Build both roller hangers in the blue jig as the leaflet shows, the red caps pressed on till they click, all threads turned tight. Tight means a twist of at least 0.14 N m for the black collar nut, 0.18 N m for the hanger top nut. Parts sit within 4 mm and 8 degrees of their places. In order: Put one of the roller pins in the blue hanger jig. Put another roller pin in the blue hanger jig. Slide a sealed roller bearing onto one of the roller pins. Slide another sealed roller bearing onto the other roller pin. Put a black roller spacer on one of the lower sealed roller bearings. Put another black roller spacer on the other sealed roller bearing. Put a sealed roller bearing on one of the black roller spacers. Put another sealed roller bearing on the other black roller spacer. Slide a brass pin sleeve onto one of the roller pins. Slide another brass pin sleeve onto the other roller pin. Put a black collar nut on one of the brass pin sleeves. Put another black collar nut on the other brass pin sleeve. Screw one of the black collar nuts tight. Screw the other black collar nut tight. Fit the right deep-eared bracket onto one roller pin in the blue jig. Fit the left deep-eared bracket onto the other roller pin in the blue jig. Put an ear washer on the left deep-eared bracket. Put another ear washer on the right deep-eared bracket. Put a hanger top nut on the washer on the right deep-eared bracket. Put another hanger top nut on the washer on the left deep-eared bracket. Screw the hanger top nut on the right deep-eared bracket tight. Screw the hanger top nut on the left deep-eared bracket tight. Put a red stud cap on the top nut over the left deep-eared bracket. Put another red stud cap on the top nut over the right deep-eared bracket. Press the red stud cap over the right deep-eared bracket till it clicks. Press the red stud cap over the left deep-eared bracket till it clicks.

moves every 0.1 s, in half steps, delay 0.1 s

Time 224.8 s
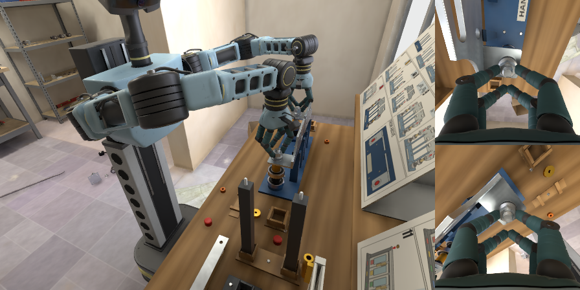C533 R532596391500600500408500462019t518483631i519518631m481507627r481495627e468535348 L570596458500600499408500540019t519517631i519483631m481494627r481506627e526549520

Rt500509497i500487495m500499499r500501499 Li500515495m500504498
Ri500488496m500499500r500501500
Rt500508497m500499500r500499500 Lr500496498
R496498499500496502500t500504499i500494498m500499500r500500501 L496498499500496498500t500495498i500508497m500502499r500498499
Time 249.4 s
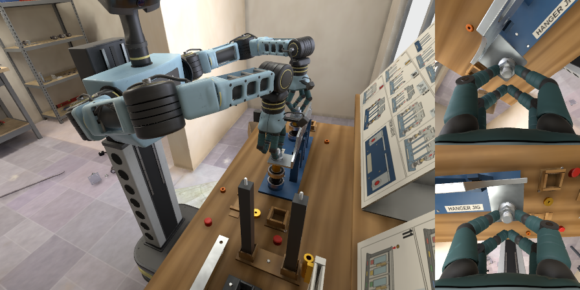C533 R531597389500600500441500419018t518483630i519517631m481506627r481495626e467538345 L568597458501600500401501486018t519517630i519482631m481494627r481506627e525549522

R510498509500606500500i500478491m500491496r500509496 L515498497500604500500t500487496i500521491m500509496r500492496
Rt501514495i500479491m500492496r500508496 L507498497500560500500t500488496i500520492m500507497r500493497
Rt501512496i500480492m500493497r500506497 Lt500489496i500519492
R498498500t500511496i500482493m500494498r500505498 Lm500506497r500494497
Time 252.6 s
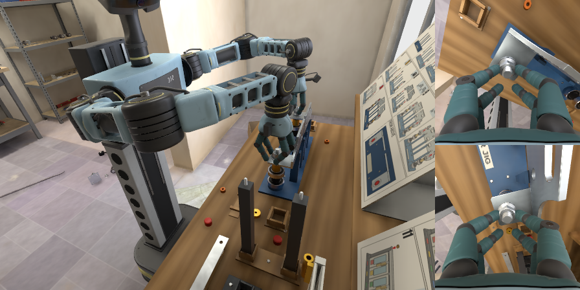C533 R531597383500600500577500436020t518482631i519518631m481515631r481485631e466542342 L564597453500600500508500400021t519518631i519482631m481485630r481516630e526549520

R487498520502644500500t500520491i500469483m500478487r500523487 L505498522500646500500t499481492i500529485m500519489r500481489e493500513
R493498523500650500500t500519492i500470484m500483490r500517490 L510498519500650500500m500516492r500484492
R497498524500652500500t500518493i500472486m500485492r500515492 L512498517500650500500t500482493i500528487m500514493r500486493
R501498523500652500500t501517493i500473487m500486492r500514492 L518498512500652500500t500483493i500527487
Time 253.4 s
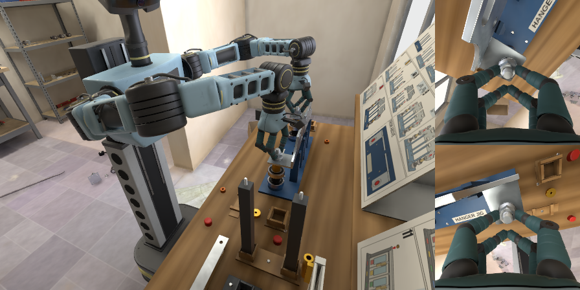C533 R531598389500600500433500426018t519483630i519517631m481505627r481494627e468537346 L568597458500600500400500497018t518517630i519483631m481495627r481506627e525550521

R505498503502560500500t500514495i500477490m500489495r500511495 L507498497500560498500t500486495i500522490m500509495
Ri500478490m500490495r500510495 Li500522491r500491496
R498498500500508500500t500513495i500479491m500491496r500509496 Li500521491m500508496
Rt500512496i500480492m500492496r500508496 Lt500487495r500492496
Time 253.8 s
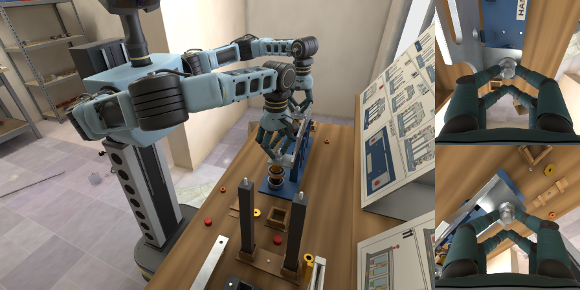C533 R532598391500600500407500463018t519483630i519517631m481505627r481494627e469536348 L570597458500600500409500541018t519517630i519483631m481495627r481506627e526550520

Rt500511496i500481492m500493496r500507496 Li499520491
Ri500482493m500493497r500506497 Li499520492m500507497
R496498499500494500500t500506498i500490497m500497498r500503498 L496498501500494500500t500494498i500510496m500504498r500496498
R496498499500486500500t500501500i500499500m500500501r500501500 L496496501502486500500t499500500i500501500m500500499r500500501
R493498496500458500500t500498500i500502500m500502500r500498500 L489496502502458500500t500502500i500498500m500498500r500502500
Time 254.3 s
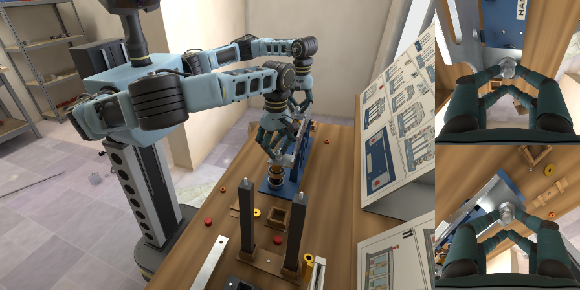C533 R532598391500600500407500462019t519482630i519518631m481506627r481493627e469536348 L570597458500600500409500540019t519518630i519482631m481494627r481507627e526550520

R485498492500416500500t500496500i500504500m500504500r500496500 L483498502500416500500t500504500i500496500m500496500r500504500e497496505
R482498488500378500500t500496500i500504500m500504500r500496500 L477498501500380500500t500504500r500504500e497494505
R482498481500356500500 L474498498500358500500r500503500e497496505
R487500478500348500500t500501500 L475498492500350500500t500501500m500494501r500506501e497494503
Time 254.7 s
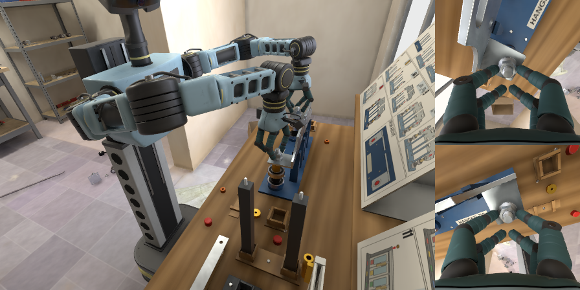C533 R531597390500600500428500431026t519479631i519521631m481509628r481490628e468537346 L568597458500600500400500505026t518522630i519479631m481491627r481510628e525550521

R491498475500346498500t500501500i500500499m500504501r500496501 L476498488500346500500t500499500m500494501
R496500474500344500500t500501500m500508502r500492502 L479498483500344500500i500499500m500492502r500507502
R502498474500344500500t500499500m500509502r500491502 L482500479500344500500m500492502r500507502
R507500477498344500500m500508502r500492502 L487498476500344498500t500501500m500493502r500506502
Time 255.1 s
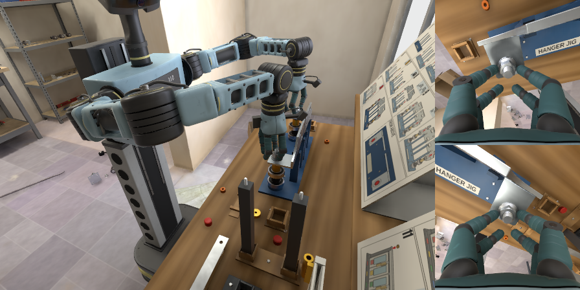C533 R530597386500600500505500400027t519479631i519522631m481513629r481486629e466540343 L565597457500600500431500428028t518522630i519478631m481485628r481516629e525549522

R511500480500344500500m500506501 L491498475500346498500m500495502
R510498484500370500500m500504501r500497501 L494498480500372498500r500503501e508492483
R507498489500416500500i500500501r500498501 L497498487500418500500m500498501
L497498493500460500500
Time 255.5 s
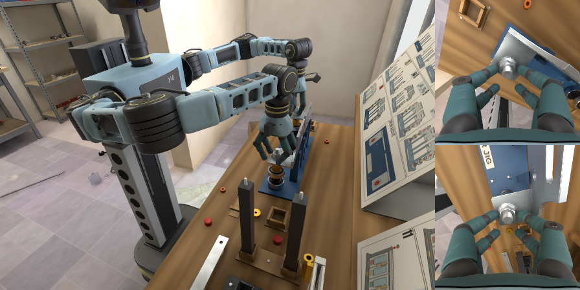C533 R532597383500600500582500443028t519478631i519522630m481522631r481479631e466543342 L564597453500600500514500401029t518523631i519477631m481478631r481522631e526549520

Rt500499500
hold
hold
hold
R496500501500510500500t500504500i500494500m500496500r500505500 L498500500500508500500t500496500i500505500m500505500r500495500
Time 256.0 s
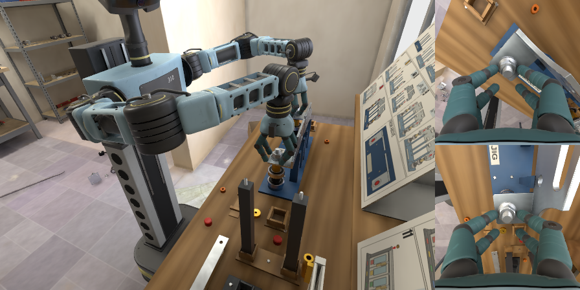C533 R532597382500600500588500452029t519477631i519522631m481522631r481477631e467543342 L564597452500600500525500403029t518523631i519477631m481478631r481522631e526548519

R494500501500518500500 L498500501500518500500
R493500503500524500500t500504500i500494500m500496500r500505500 L497500503500524500500i500505500m500505500
R491500502500532498500t500504500i500499499m500496500r500504500 L497498505500534500500t500496501i500501500m500504500r500496500
R488500506500566498500t500504499i500491497m500494498r500507498e498490500 L498498510498566500500
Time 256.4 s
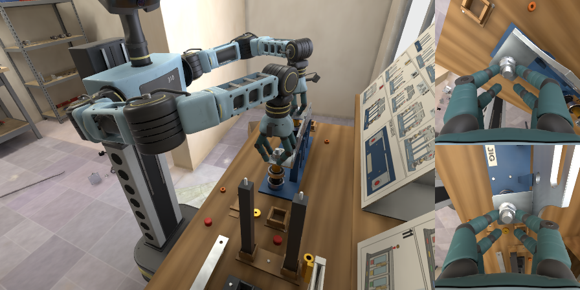C533 R532597382500600500583500444022t519481631i519519632m481519631r481482631e466543342 L564597453500600500516500401022t518519631i519481631m481482631r481518631e526548519

R485500511500604500500t500513495i500475489m500479491r500521490e498488501 L499498514500602500500t500492497i500515495m500514495r500487495
R486500517502632500500t500521489i500464479m500469482r500531481e501484506 L502500519500628500500t500484492i500529486m500526487r500475487
R487498522502644500500t500520491i500467482m500476487r500524486e502484509 L506500520500642500500t500483491i500531484m500525486r500475486
R493498523502648500500t500517493i500471485m500486492r500514492e505484513 L510498519500648500500t500486494i500525488m500512493r500487493
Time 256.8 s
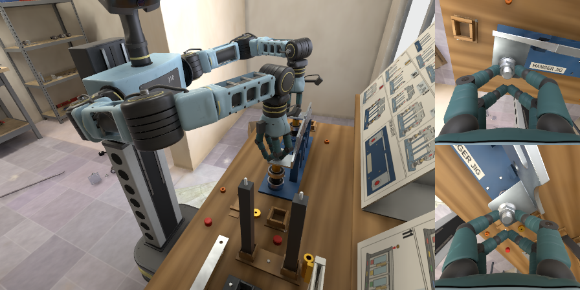C533 R530598384500600500549500413018t518483630i519517631m481506626r481495626e466541342 L564597455500600500471500404019t518517630i519482631m481494627r481507627e526549521

R497498524500650500500t500516493i500472486m500487493r500513493 L513498515500650500500t500487495i500523490m500510495r500490495
R503498523500650500500t500515494i500473487m500488494r500512494 L518498512500650500500i500522490m500509495
R507498522500652500500i500474487m500489494r500511494 L519498508500650500500t500487495
R512498519500652498500t500514494 L520498503500650500500e507498487
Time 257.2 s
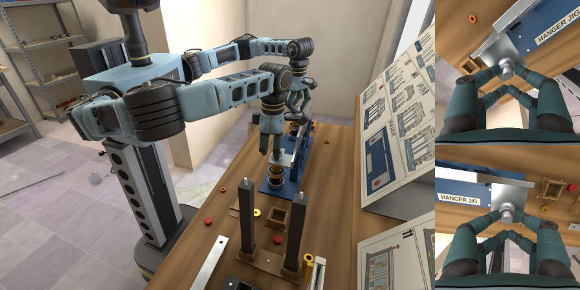C533 R530598388500600500459500409018t518483630i519517631m481506626r481495626e467538344 L567598458500600500406500467019t519518630i519483631m481495627r481506627e525550522

R513498515500644498500i500475488m500490495r500510495 L521498499500642500500
R510498509500604498500t500514495 L513498497500602500500
L507498497500558500500
Ri500476489
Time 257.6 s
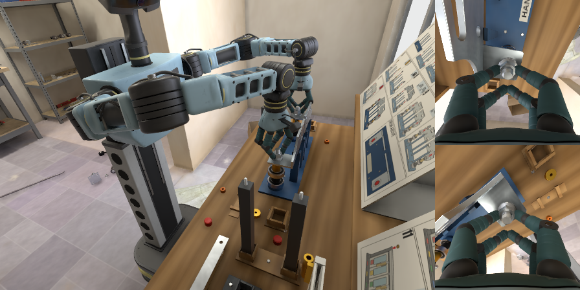C533 R532598390500600500411500455018t518482630i519517631m481506626r481495626e469537348 L570598458500600500405500532019t519518630i519483631m481495627r481506627e526550520

hold
hold
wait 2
R496498499500492500500t500507498i500488496m500495498r500505498 L495496503498490500500t500493498i500511496m500505498r500495498
R494496499500478500500t500499500i500499500m500499500r500499500 L493496503498476500500t500501500i500499500m500499500r500499500
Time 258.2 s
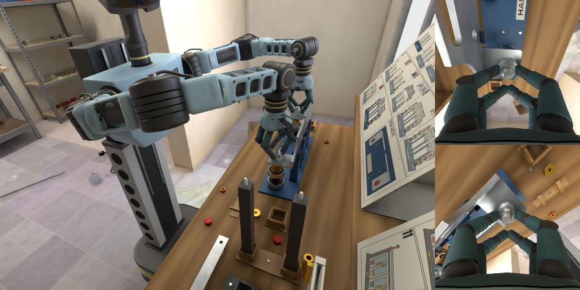C533 R532598391500600500407500464018t518482630i519516631m481506627r481495626e469536348 L570598457500600500409500542019t519518630i519483631m481495627r481506627e526550520

R489498495500436500500t500498500i500502500m500502500r500498500 L489496504498442500500t500502500i500498500m500498500r500502500
R484498490500394500500t500496500i500504500m500504500r500496500 L483496502500408500500t500504500i500496500m500496500r500504500
R482498481500362500500 L477498501500384500500
R485498478500348500500e488510479 L476498497500372500500i500498500
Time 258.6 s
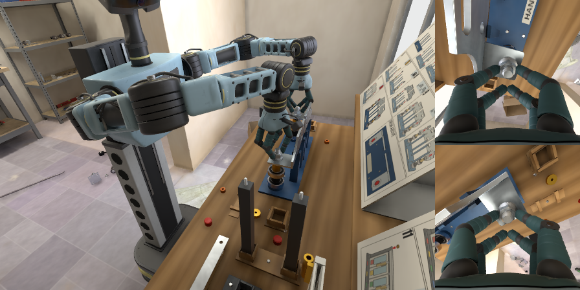C533 R531597390500600500421500439024t518480630i519520631m481508627r481492627e468537347 L569597458500600499401500517024t519520630i519480631m481492627r481508627e526550521

R489500475500344500500t500501500i500501499 L477498493500368500500t500499500i500499500m500492502r500507502e497494503
R493500476500342500500m500504501r500496501 L478498489500366500500t500499500i500499500m500491502r500509502e500494498
R500500475500342500500t500501500m500508502r500492502 L480498487500364500500t500500501m500491502r500509502e501490496
R504498474500342500500t500499500i500501500m500509503r500490503 L483498484500364500500m500493502r500507502
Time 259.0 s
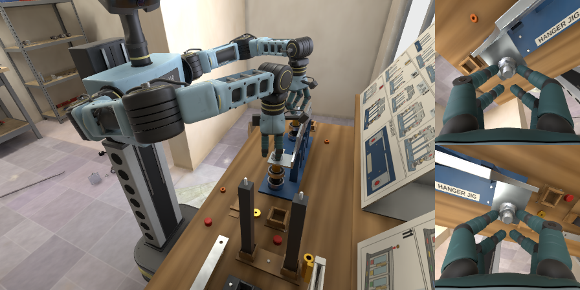C533 R530597387500600500495500400027t518479630i519522631m481511627r481490627e466539343 L566597457500600500415500447027t519521630i519478631m481485629r481514628e525549522

R509498478500342500500m500508503r500491503 L486498480500366500500t500501500r500505502
R513498480500350500500 L490498479500366500500m500497501
R509500488500390500500m500503501 L495498478500366500500m500498501r500502501
Rm500502501r500498501 L499498479500372500500
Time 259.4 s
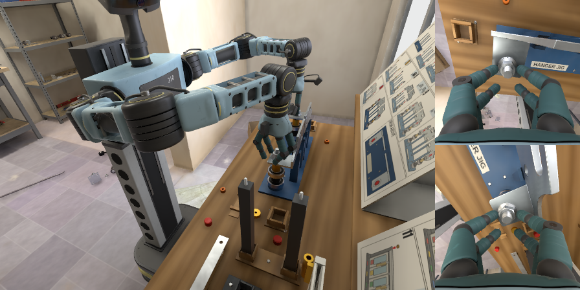C533 R531597383500600500574500432028t518478630i519522631m481520630r481480630e466542342 L564597455500600500475500403028t519522631i519478631m481479630r481521631e525548521

L498498483500406500500r500501500
R499498498500492498500 Lm500499500
Rm500501500r500499500
hold
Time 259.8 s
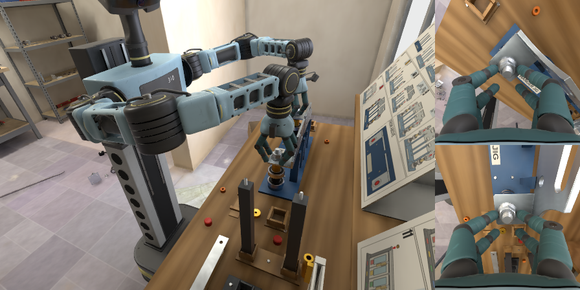C533 R532597382500600500589500454028t518478630i519522631m481522631r481478631e467543342 L564597452500600500532500405029t519522631i519478631m481478631r481522631e527548519

hold
hold
R496500501500508500500t501504500i500496500m500495500r500505500 L498500501500508500500t500496500i500504500m500505500r500496500
R494500501500518502500 L498500501500518500500
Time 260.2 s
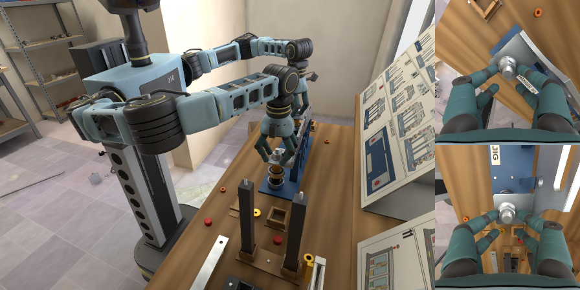C533 R532597382500600500589500454028t518478630i519522631m481523631r481477631e466543342 L564597452500600500534500406028t519522631i519478631m481477631r481522631e527548519

R492500500500524502500i500496500m500495500 L497500503500524500500t500496500i500504500r500496500
R491500502500532500500t500504500i500496500m500496500r500504500 L497500505500532500500t500496500i500504500m500504500r500496500
R488500506500562500500t500509497i500485495m500485494r500514495 L498500510500562500500t500491497i500515495m500514495r500486495
R487500511500596500500t500518492i500471485m500472485r500528485 L496500516500598500500t500481491i500529485m500528485r500472485e493498513
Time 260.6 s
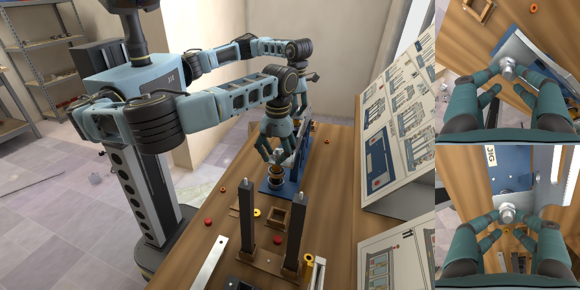C533 R531598382500600500581500442021t519482631i519519631m481516631r481483631e466543342 L564597452500600500520500402021t519518631i519481631m481483631r481517631e526549519

R486500515500620500500t500523489i500464479m500468480r500532480 L499498520500624500500t500477488i500535479m500532480r500468481
R488498518500632500500t500519491i500469483m500481488r500519488e502482509 L503498521500636500500t500481491i500531483m500518489r500482489
R491498521500636500500i500470484m500483490r500518490 L508498520500640500500t500483492i500528485m500514492r500486492
R495498521500638500500t500518493i500471486m500484492r500516492 L512498517498642500500t500484493i500527486m500513493r500487493
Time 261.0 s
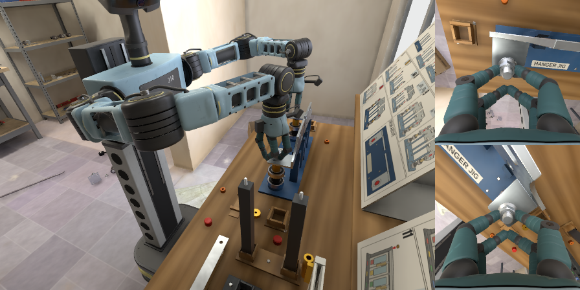C533 R530598385500600500529500404017t519483630i519517630m481505626r481495626e466541342 L564598455500600500454500411018t519517630i519483630m481495626r481505626e525549521

R499498522500638500500t500517493i500472486m500485492r500515492 L515498514498642500500i500526487r500488493
R503498521500640500500t500516494i500473488m500486493r500514493 L516498510500642498500t500484493m500512493
R506498518500640500500t500515494i500475488m500488493r500513493 L519498506500642498500i500525488r500488494e504498493
R509498516500632500500t500514495i500476489m500489494r500512494 L518498502500636498500e507496487
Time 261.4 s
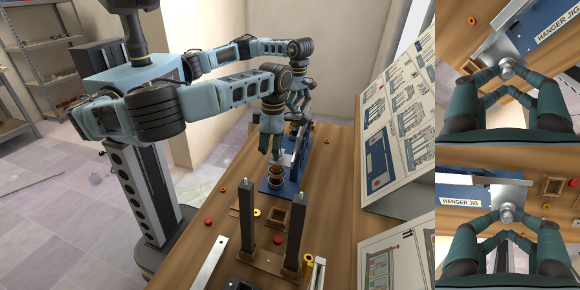C533 R530598388500600500463500407018t519483630i519517631m481505627r481494627e467539344 L567598458500600499408500461018t519517630i519483630m481495626r481506626e525550522

R508500510500594500500i500477490m500490495r500511495 L512498501500598500500
R503500505500554500500t500513495i500478490r500510495 L506498499500556500500
Ri500479491m500491496
Rt500512496r500509496
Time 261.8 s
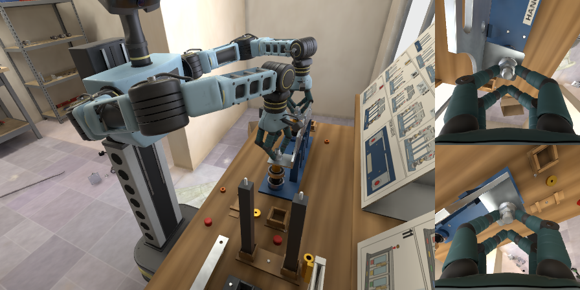C533 R532598390499600500417499445018t519483630i519517631m481505627r481494627e468537347 L569598458500600500402500522018t519517630i519483630m481495626r481506626e526550521

Rm500492496
Ri500480492
R496498499500494498500t500506498i500490497m500496498r500504498 L496496501500496500500t500492497i500513495m500506497r500494497
R497498497500486498500t500501500i500501500m500499500r500500499 L496496501500488498500t499500500i500501500m500499500r500499500
R493498494499462498500t500498500i500502500m500502500r500498500 L492496500500462498500t500502500i500498500m500498500r500502500
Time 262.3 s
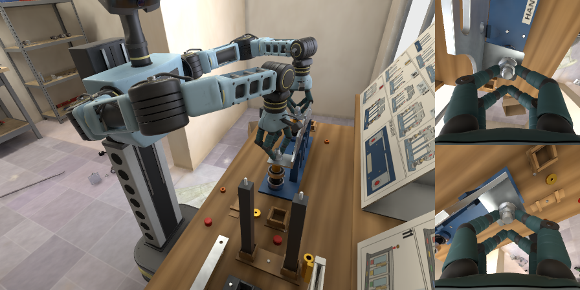C533 R532598390500600500416500446019t519483630i519518631m481506627r481494628e468537347 L569598458500600500403500523018t519517630i519483630m481495626r481506626e526550521

R488498491499426498500t500496500i500504500m500504500r500496500 L484496500500424500500t500504500i500496500m500497500r500504500
R487498487500394500500t500496500m500504500e490506483 L480496497500392500500
R488500481500376500500 L477498495500374500500t500501500i500498500
R490500479500368500500t500499500m500508502r500492502 L478498491500368500500m500499500
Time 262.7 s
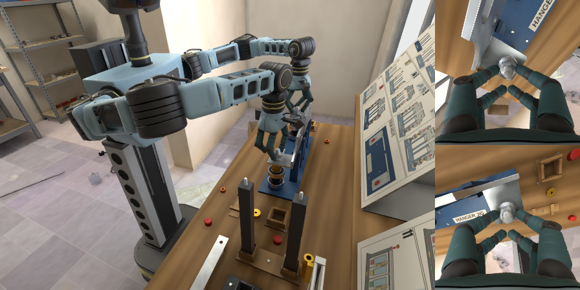C533 R531598389501600500439500421026t519479630i519521631m481509627r481490628e467538345 L568597458500600500401500489026t519521630i519479631m481491626r481509627e525550522

R493500478500366500500m500508502r500492502 L478498487500366500500
R496498481500388500500m500509502r500491502 L484498488500386500500e504494493
R497498487500428500500m500507502r500494502 L490498491500428500500m500493502r500507502
Rm500505502r500495502 L493498494500464500500i500499500m500490503r500509503
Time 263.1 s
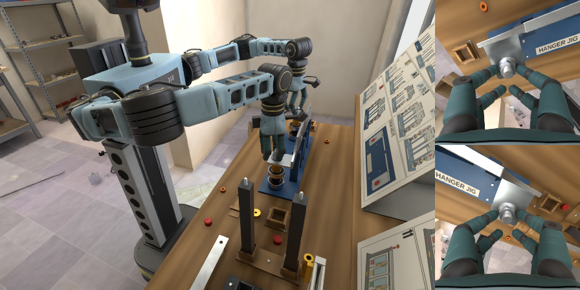C533 R530598386501600500499500400028t519478631i519522631m481515629r481484629e466540342 L565597457500600500427500431027t519521630i519479631m481491626r481510627e525550522

Rm500504501r500497501 Lt500501501m500490504r500510504
Rt500499501 Lm500492503r500507503
Lr500505502
Rr500499500 Lm500497501
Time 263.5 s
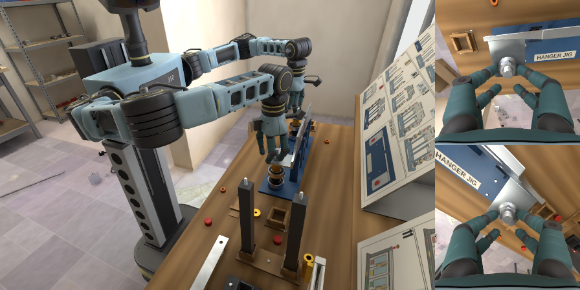C533 R530598385500600500521500402028t519478631i519522631m481522631r481478631e466540342 L564597456500600500445500416028t519522631i519478631m481481630r481520630e525549522

hold
hold
Lm500499500r500501500
L498500500
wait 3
R496500501500508500500t500506499i500495500m500496500r500505500 L496498501500510500500t500495500i500504500m500505500r500495500
R496500501498516500500 L496498501500518500500
